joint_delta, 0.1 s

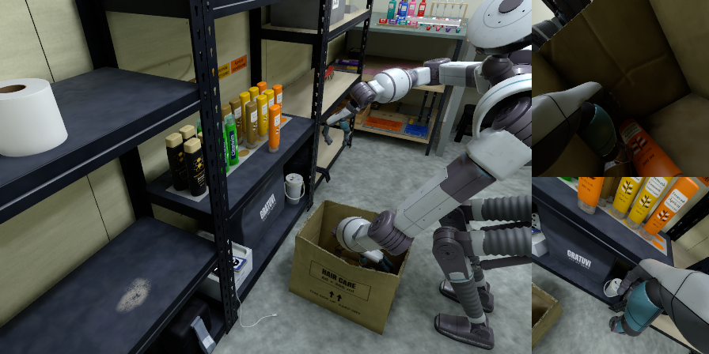R joints 106 59 -78 119 48 -73 64, 716 -224 579, -15 1 -99, 99 -1 -15, 51, tips 22 22 153, 30 93 154, 5 94 155. L joints 72 12 -85 53 86 -94 -140, 387 39 99, -37 0 -93, 93 -2 -37, 73, tips 21 -11 153, 30 -105 155, 6 -105 155. Torso joints 165. Base. Camera 350 1212 1339, 38 -74 -55, -89 -46 0

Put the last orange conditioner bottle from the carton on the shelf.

R500500500500500500500501t500500500i500501500 L500497500492499502496501t500500500i500500500m500500500 B500500500
